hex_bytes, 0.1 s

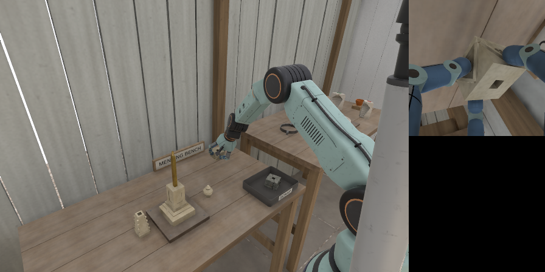R 74 637 1022, -25 87 42, -44 -49 75, 44, tips 0 -15 145, 33 18 146, -33 17 147. Base. Camera 720, 0 46 89, 100 0 0

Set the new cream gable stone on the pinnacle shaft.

8BE7EB73080C8097F4CAF80080080080080080080D8107FD800800800
